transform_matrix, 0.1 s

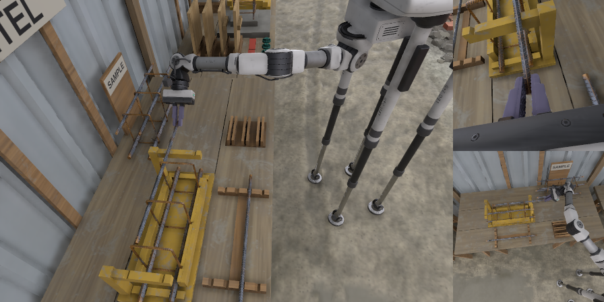R 947 90 157, 25 72 -65, 95 -33 0, 10. Base. Camera 881 903 873, -9 -66 -75, -98 21 -7
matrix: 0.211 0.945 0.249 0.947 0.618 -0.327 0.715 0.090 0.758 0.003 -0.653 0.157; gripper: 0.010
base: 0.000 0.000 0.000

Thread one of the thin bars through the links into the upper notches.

matrix: 0.208 0.946 0.248 0.957 0.610 -0.323 0.723 0.120 0.764 0.001 -0.645 0.155; gripper: 0.000
